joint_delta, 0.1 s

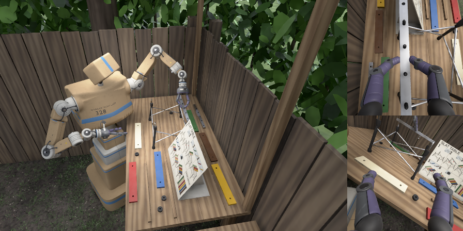R joints 20 36 -34 143 -45 -18 126, 274 2 156, 23 95 -22, 91 -13 39, 126, tips 0 -74 146, 0 74 147. L joints 7 139 -32 109 -1 39 -159, 393 466 238, 48 -35 -81, -48 -87 9, 17, tips 0 16 146, 0 -17 146. Torso joints 372. Base. Camera 1386 -447 1151, -62 51 -60, 63 78 1

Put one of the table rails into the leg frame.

L497496496506501490495485t500488495i500519492 B500500500
